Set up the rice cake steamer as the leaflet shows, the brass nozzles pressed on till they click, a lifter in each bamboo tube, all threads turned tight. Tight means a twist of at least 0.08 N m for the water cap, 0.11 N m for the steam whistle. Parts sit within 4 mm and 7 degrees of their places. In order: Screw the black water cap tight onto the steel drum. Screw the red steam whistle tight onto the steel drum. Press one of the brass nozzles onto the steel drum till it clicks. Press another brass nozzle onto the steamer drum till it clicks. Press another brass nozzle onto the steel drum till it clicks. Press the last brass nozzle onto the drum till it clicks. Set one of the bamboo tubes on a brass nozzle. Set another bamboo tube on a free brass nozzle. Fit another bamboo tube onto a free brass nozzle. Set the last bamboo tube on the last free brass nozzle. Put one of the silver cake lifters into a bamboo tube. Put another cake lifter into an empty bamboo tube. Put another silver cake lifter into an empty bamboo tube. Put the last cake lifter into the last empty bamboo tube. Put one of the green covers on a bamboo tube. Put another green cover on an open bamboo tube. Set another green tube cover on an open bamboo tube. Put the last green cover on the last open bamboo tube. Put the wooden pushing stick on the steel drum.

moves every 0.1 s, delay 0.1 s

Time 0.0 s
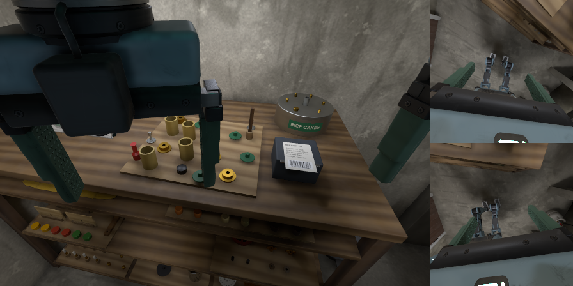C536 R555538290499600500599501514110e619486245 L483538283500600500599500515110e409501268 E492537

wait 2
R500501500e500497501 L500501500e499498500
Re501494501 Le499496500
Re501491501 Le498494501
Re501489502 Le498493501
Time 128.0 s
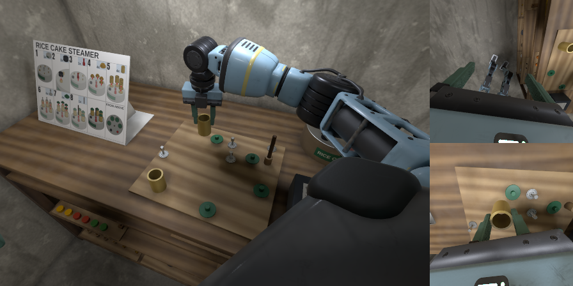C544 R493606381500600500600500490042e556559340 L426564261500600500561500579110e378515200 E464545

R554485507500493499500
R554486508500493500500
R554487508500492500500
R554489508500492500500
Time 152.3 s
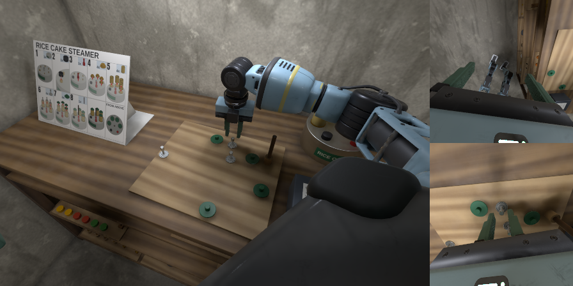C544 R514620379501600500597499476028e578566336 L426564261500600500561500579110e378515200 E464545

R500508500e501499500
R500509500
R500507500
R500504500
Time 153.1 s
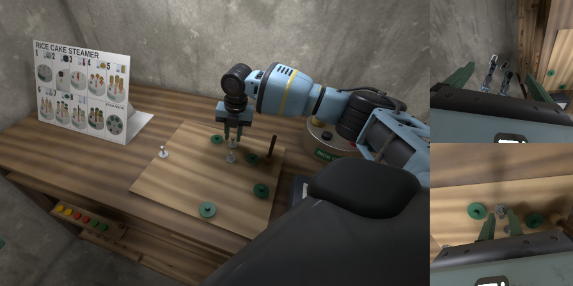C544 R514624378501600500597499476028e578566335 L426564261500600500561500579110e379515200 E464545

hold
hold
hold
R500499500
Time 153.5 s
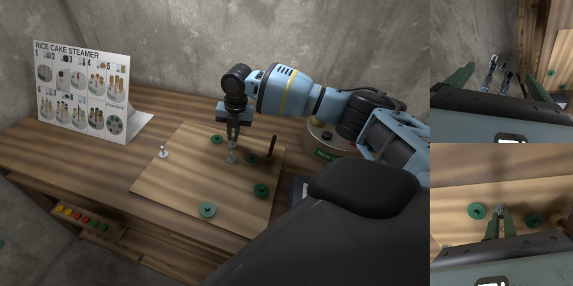C544 R514624378501600500597499476011e578566335 L426564261500600500561500579110e379515200 E464545

R501492500500500500497
R503484500
R511475499
R520469499
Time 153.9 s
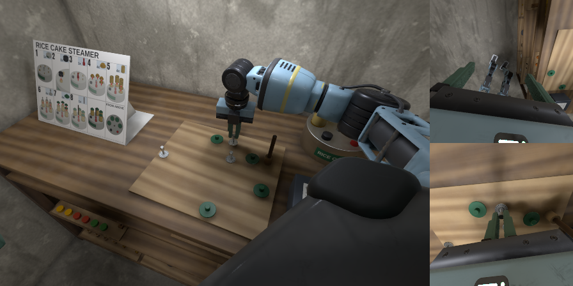C544 R515619378501600499597499476011e578565335 L426564261500600500561500579110e379515200 E464545

R532467499
R539468499
R544469499
R546471498
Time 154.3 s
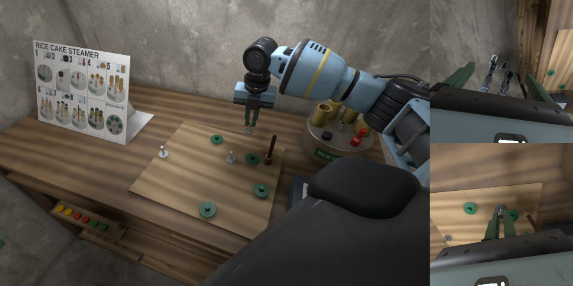C544 R529605378501600500597499476011e589559333 L426564261500600500561500579110e378515200 E464545

R547474498
R548477498
R549479498
R550480498
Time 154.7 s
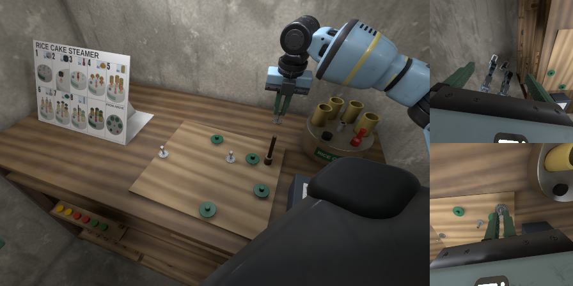C544 R550594377501600500597499476011e604552326 L426564261500600500561500579110e379515200 E464545

R551482498
R551484498
R552487499
R552489499
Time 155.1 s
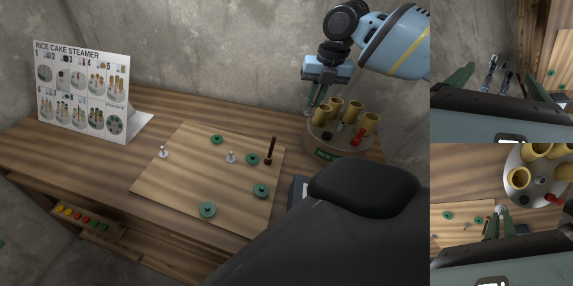C544 R575586376501600499597499476011e618543314 L426564261500600500561500579110e378515200 E464545

R552491498
R553494498
R553498498e514491480
R552501499
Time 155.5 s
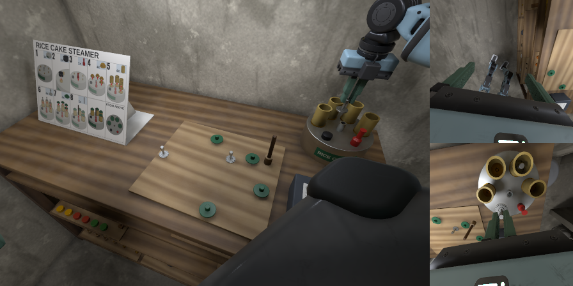C544 R595583376500600499597499476011e624538307 L426564261500600500561500579110e378515200 E464545

R546504499
R539507499
R527506499
R517505499
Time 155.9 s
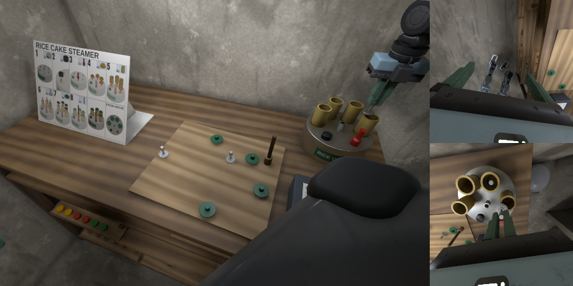C544 R614585375500600499597500476011e628536300 L426564261500600500561500579110e378515200 E464545

R508503500
R503501500500501500500
hold
hold
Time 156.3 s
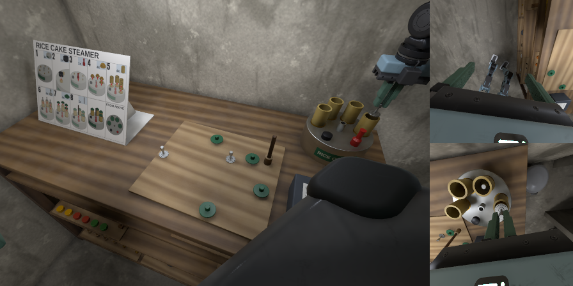C544 R617586375500600499597500475011e629535299 L426564261500600500561500579110e378515200 E464545

R499503501
R500507501
R500510500
R500510500
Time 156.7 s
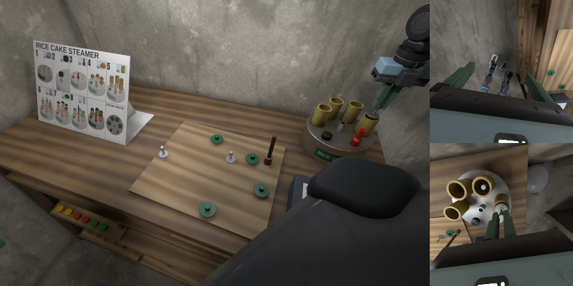C544 R617588375500600499597499475011e629535299 L426564261500600500561500579110e379515200 E464545

R500512500
R500515500
R500514500
R500511500
